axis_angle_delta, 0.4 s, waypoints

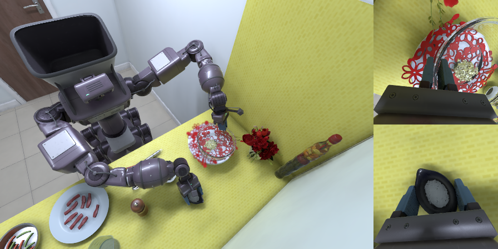R 859 160 33, 67 -1 -74, 0 -100 1, 68. L 678 486 142, 44 7 -89, 43 -89 14, 12. Camera 956 -7 893, -44 37 -82, 58 81 5

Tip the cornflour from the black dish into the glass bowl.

right position: -0.9 0.2 7.2; rotation: 0.01 -0.03 1.00 2.4; gripper: 6.3
left position: -0.1 0.0 0.0; rotation: -0.12 -0.15 -0.98 0.4; gripper: 0.9
